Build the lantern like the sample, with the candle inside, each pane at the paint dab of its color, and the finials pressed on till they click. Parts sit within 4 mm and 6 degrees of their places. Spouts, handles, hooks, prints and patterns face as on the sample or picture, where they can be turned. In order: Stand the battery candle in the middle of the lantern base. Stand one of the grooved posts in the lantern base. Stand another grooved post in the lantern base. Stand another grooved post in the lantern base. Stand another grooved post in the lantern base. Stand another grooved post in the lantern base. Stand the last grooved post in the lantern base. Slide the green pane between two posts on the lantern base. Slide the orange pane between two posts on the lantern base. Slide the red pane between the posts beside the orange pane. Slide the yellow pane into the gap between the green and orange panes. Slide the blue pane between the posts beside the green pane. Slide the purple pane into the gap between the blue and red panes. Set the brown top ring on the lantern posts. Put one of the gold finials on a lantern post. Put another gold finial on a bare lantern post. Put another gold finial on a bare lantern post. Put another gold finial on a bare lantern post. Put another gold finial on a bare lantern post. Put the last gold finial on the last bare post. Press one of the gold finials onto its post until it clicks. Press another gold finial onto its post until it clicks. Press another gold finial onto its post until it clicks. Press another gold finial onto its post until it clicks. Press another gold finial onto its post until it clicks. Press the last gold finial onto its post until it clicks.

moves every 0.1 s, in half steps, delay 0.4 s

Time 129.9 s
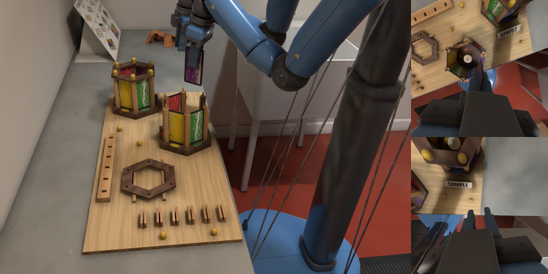C535 R480632573486599506462489592023e559604542 L493622512485599506539500592006e557596458

L504510501
L504508501
hold
hold
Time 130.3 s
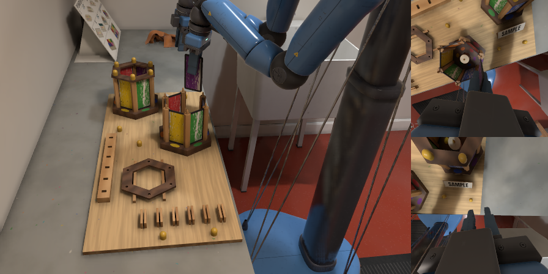C535 R480632573486599506462489592023e559604542 L493628513487599505537500593006e557596458

hold
L502504501
L502508501
L503512499
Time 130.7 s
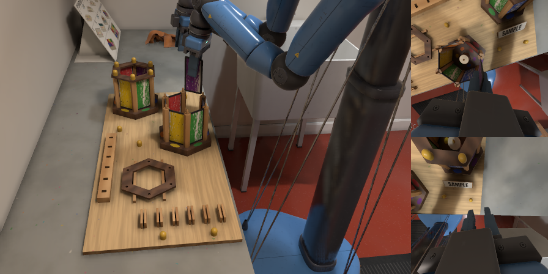C535 R480632573486599506462489592023e559604542 L493629513487599505537500593006e558597458

L503512499
L503508499
hold
hold
hold
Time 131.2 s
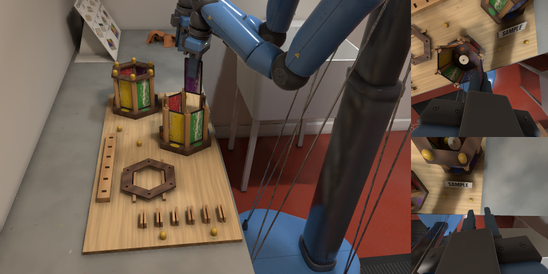C535 R480632573486599506462489592023e559604542 L493631513487599505537500593006e558597457

L502514501
L502532501
L503552499
L503568499
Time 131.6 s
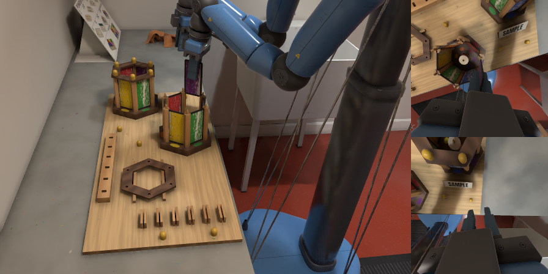C535 R480632573486599506462489592023e559604542 L493631513487599505537500593006e558597457

L503574499
L503574499
L503568499
L503560499
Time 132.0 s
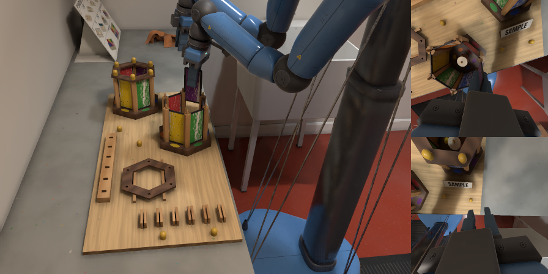C535 R480632573486599506462489592023e559604542 L493642513488599504538501593006e560598456

L503542499
L503524499
L503512499
hold
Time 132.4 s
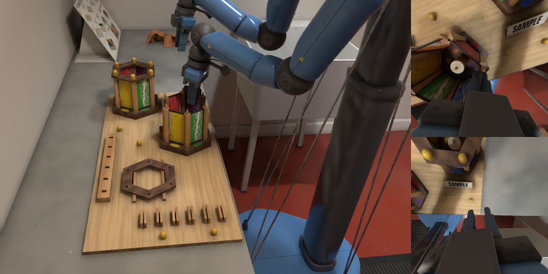C535 R480632573486599506462489592023e559604542 L493657513488599505537500593006e561598455

hold
hold
L503502499500500500517
hold
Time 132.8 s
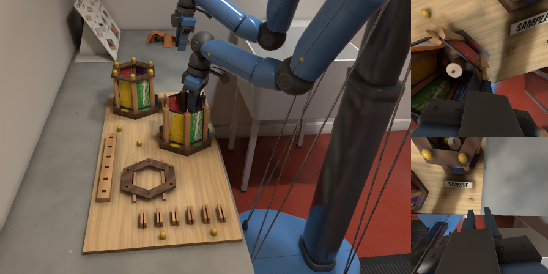C535 R480632573485599506462489592023e559604542 L493660513487599505537500593006e561598455

hold
hold
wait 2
L502492501
L502478501
